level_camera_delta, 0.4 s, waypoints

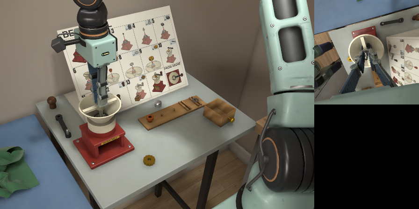R -127 496 651, 0 100 1, -60 0 80, 14. Base. Camera 679, 3 62 79, 100 -5 0

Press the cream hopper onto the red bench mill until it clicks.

R500501500499500499499 B500500500
